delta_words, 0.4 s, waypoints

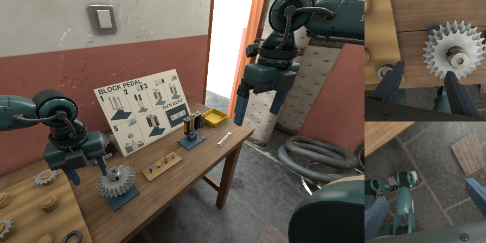R 187 205 332, 0 100 0, 91 0 41, 110. L -247 358 270, 0 100 1, 90 0 43, 57. Base. Camera 509, 0 56 83, 100 0 0

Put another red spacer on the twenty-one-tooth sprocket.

R right 0 L left 71 down 17 near 70 cw 5 B500500500
